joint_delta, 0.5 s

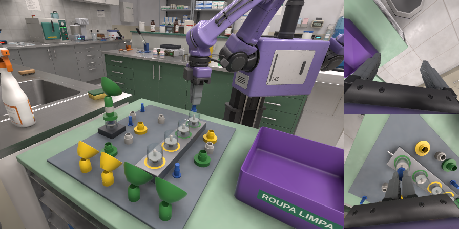R joints 161 -19 -63 139 49 -63 19, 232 -456 133, 0 0 -100, 99 12 -1, 11. L joints 152 13 56 91 1 -100 86, 424 19 282, 0 0 -100, 0 100 0, 94. Torso joints 732. Base. Camera 810 -666 371, -88 19 -44, 20 98 4

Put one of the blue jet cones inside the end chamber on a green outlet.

R497507510506508516492489 L500499500499500500500500 B500500500
